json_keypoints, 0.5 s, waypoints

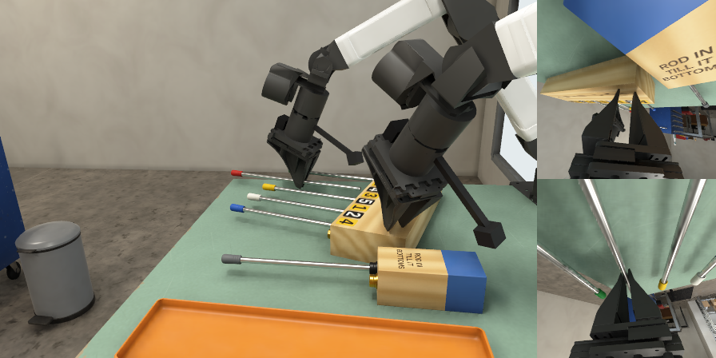R 524 -363 22, 36 -17 -92, 42 91 0, 7. L 382 -76 63, 28 -55 -79, 89 46 0, 22. Camera 494 493 331, 11 -94 -33, -99 -9 -5
{"right": {"points": [480.6, -342.6, 131.6, 518.5, -374.9, 21.6, 530.0, -350.1, 21.7]}, "left": {"points": [347.5, -10.6, 158.1, 400.2, -66.3, 63.4, 362.8, -85.8, 63.4]}}

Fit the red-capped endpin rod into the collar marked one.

{"right": {"points": [470.3, -337.6, 132.4, 510.0, -366.4, 22.5, 518.3, -348.2, 22.5]}, "left": {"points": [347.7, -10.9, 158.1, 400.5, -66.5, 63.4, 363.0, -86.1, 63.5]}}
